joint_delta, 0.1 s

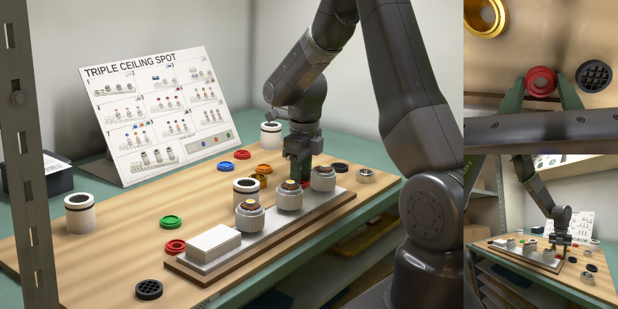R joints 14 43 91 0 46 -30, 509 -180 30, 0 0 -100, 27 -96 0, 43. Torso joints 469. Base. Camera -293 792 574, 68 -64 -36, -68 -73 1

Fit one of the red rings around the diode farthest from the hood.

R500479495501526500490 B500500500
